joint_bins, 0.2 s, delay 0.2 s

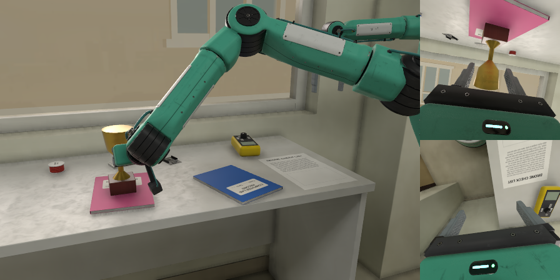R joints 111 5 -99 81 -69 87 -106, 571 86 1014, 0 0 -100, 0 100 0, 110. L joints 122 50 112 83 115 86 46, 359 862 891, 89 11 -44, -12 99 0, 65. Torso joints 537. Camera -514 945 1198, 90 -32 -29, -33 -94 0

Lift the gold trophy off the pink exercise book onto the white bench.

128 128 128 128 128 128 128 255 127 130 131 125 128 128 128 151 128
